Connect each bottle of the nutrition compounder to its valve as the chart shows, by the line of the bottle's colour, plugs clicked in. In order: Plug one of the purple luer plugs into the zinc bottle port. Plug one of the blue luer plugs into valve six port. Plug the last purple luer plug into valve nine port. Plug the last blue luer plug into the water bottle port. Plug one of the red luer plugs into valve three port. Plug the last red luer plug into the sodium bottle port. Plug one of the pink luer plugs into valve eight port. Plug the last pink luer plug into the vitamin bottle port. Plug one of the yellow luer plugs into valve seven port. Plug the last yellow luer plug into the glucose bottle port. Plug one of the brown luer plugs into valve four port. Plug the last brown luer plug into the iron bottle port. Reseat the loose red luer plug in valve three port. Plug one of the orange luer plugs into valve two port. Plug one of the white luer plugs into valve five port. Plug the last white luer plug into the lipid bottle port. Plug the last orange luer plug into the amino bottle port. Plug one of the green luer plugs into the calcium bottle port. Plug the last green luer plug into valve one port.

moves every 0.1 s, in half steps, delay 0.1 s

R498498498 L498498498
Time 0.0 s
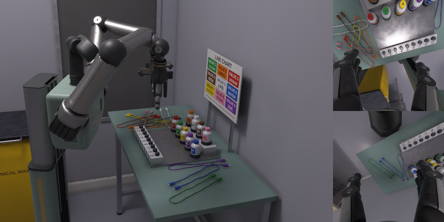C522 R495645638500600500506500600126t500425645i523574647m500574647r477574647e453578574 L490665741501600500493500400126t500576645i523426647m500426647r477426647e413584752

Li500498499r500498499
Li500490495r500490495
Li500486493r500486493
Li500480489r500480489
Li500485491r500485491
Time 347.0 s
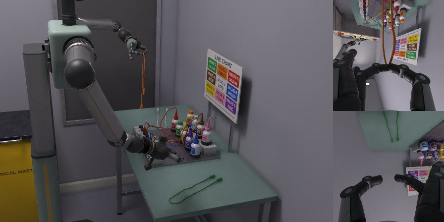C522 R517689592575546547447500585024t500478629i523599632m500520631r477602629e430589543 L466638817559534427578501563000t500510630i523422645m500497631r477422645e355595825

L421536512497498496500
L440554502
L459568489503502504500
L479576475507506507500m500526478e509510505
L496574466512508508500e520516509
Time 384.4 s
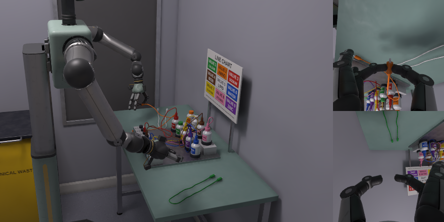C522 R517689593575546547447500585024t500478629i523599632m500520631r477602629e430589543 L466714805524594474565505576006t500515628i523418643m500491630r477420644e384609826

L475400541464496447500
L475394541467496451500t500483489i500502501m500525482r500501500
L476394535468498459500
L479394528471500462500
L480390524472502466500i500501500r500501500
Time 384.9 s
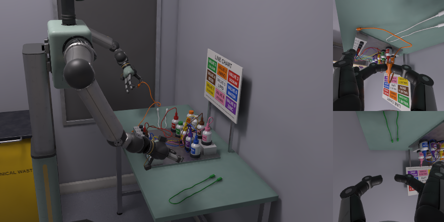C522 R517689592575546547447500585024t500478629i523599632m500520631r477602629e430589543 L461688814556568453564500577006t500514628i523421645m500491631r477421645e359600826

L479390520472502468500
L481392520472502468500
L481392520474502468500e463492484
L481392520474502470500e463498486
L483392517475502474500e467502487
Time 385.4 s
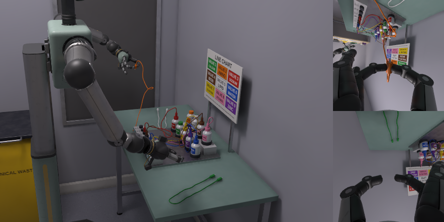C522 R517689592575546547447500585024t500478629i523599632m500520631r477602629e430589543 L456658819571536439565500576006t500514628i523422645m500491631r477422645e344594821

L484392511480502477500
L488390502482502479500
L489390494485502484500
L492400479490500488500
L495418460492498489500t500485490i500502501m500523485r500501501
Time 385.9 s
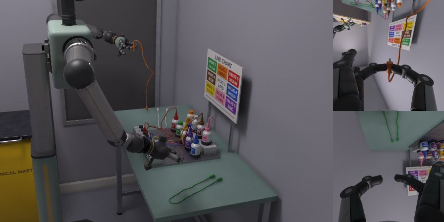C522 R517689593575546547447500585024t500478629i523599632m500520631r477602629e430589543 L453628820574513434566500575006t500514628i523422645m500491631r477422645e335594817

L499476447495496493500t500487492m500520488
L504542440498496498500t500491494i500503501m500514492r500503501
L507584438502496502500i500501501m500513493r500501500
L512594439505496503500e511504506
L514594439505496507500i500499500m500514492r500498499e518508511
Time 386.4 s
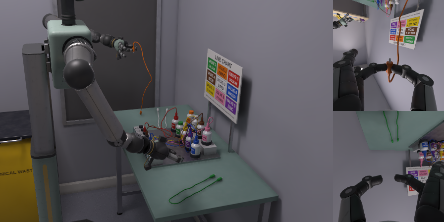C522 R517689592575546547447500585024t500478629i523599632m500520631r477602629e430589543 L455633805577510437564500577006t500515628i523424646m500491631r477425646e331594814

L518590438506496509500t500489493i500499499m500517490
L517588436508494509500t500487491m500520487
L517586434508494509500t500485490m500522485
L515586436508496509500t500484488m500524483
L517588436506496509500t500483487m500526481
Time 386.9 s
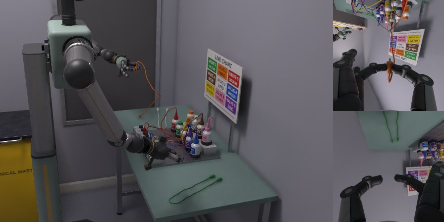C522 R517689592575546547447500585024t500478629i523599632m500520631r477602629e430589543 L461661786578521441560500580006t500514628i523423645m500491631r477423645e342597820

L517584436505496507500
L517584432505496507500
L516582430505496507500
L516580426505496505500
L517578426505496505500
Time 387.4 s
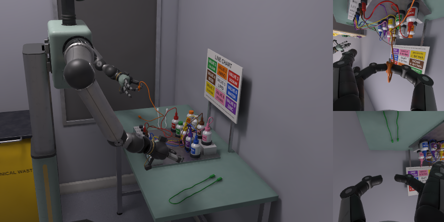C522 R517689592575546547447500585024t500478629i523599632m500520631r477602629e430589543 L467685767579528445557500582006t500514628i523422645m500491631r477423645e363606826

L517580424503496508500
L517578426503496506500
L516578426505498505500
L516578430505498507500
L517580432505496507500
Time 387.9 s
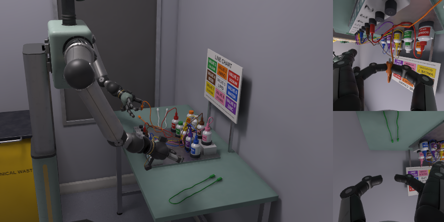C522 R517689592575547547447500585024t500478629i523599632m500520631r477602629e430589543 L472705749578534448556500583006t500514628i523422645m500491631r477423645e381621824

L513576447e559564463
L510564466502498502500
L505542483t500485488m500523484
L499516494t500486490i500501501m500520487r500501501
Lt500490493i500503502m500515492r500503501
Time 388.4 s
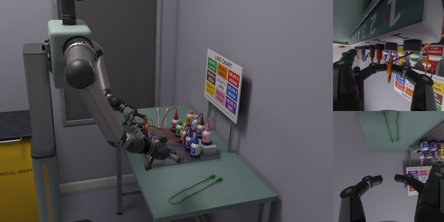C522 R517689592575546547447500585024t500478629i523599632m500520631r477602629e430589543 L475722738578537450554500584006t500514628i523422645m500491631r477423645e394637815

Lt500492494i500502501m500512494r500502501
L498498502i500501500r500501500
Lt500491494i500499499r500498500
hold
L500498502
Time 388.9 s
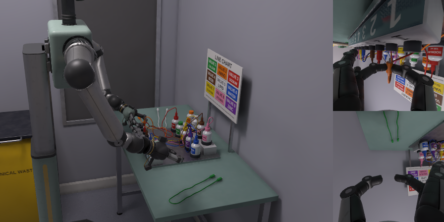C522 R517689592575546547447500585024t500478629i523599632m500520631r477602629e430589543 L475722738578537450554500584006t500515628i523424646m500491632r477423646e394637815

hold
L498498502
hold
hold
L496504501499500496500
L496510501501500494500
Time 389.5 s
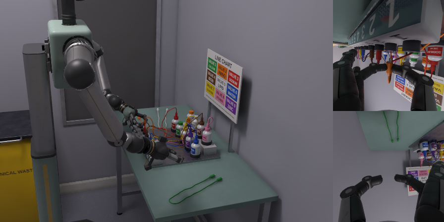C522 R517689592575546547447500585024t500478629i523599632m500520631r477602629e430589543 L475722738578537450554499584006t500515628i523423645m500491632r477423646e394637815

L496514501501502494500i500499500r500499499
L496512501
L496512501500500498500
L498512500
L496508503
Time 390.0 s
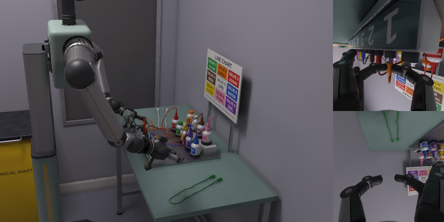C522 R517689592575546547447500585024t500478629i523599632m500520631r477602629e430589543 L475726738579534450555497584006t500515628i523422645m500491632r477422645e394640813

L491504506t500490493m500513493
L489504506502500502500t500489492m500516491
L491504506t500487491m500519489
L489504508503500504500t500485489m500521486
L487506508503500506500t500484488m500523484
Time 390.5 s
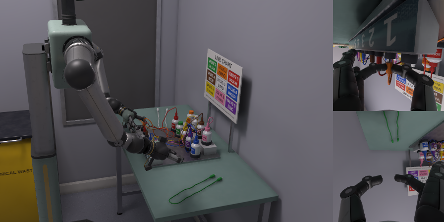C522 R517689592575546547447500585024t500478629i523599632m500520631r477602629e430589543 L474726738579535450555497584006t500515628i523422645m500491632r477422645e394640813

Lt500483487m500526481
hold
hold
L489504506
L487504506
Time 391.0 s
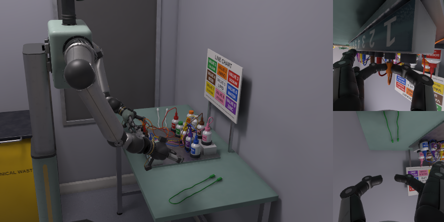C522 R517689592575546547447500585024t500478629i523599632m500520631r477602629e430589543 L474726739579536450555497584006t500514628i523422645m500491632r477422645e394640813

L489506506
L489508506
L489510506
L489514506
L489514506
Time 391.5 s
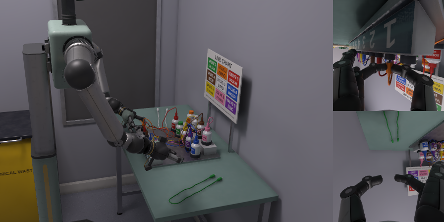C522 R517689592575546547447500585024t500478629i523599632m500520631r477602629e430589543 L474727739579536450555497584006t500514629i523422645m500491632r477422645e394640813

L489514506
L489516506503500504500
L487518508
L489518508
hold
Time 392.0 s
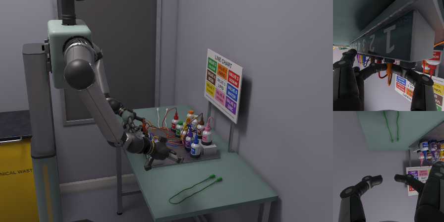C522 R517689592575546547447500585024t500478629i523599632m500520631r477602629e430589543 L474728739579536450555497584006t500514628i523422645m500491632r477422645e394641813

L489508506
L491502506
hold
hold
hold
